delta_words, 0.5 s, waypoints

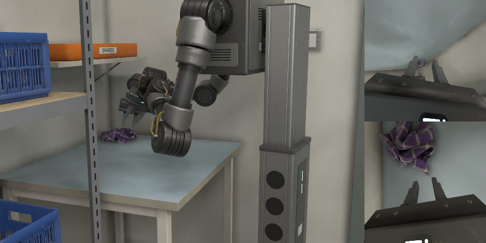R -251 366 1902, -23 95 20, 97 21 12, 34. L -193 275 1599, -44 75 49, -89 -44 -12, 36. Base. Camera 1236, 0 18 98, 100 1 0

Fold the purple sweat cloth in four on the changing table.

R left 10 down 6 away 5 tipaway 1 ccw 2 tipright 3 L right 1 B500500500
